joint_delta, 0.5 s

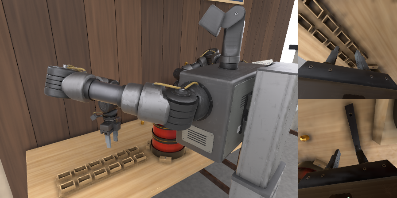R joints 102 41 -121 113 -65 0 -15, 470 -300 83, -1 0 -100, -9 -100 0, 46. L joints 101 35 -113 116 -71 1 14, 466 245 113, 0 0 -100, 41 -91 0, 50. Torso joints 676. Base. Camera -227 657 631, 68 -65 -35, -69 -72 0

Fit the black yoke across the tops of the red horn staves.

R482533485444518501389500 L500500500500500500500500 B500500500
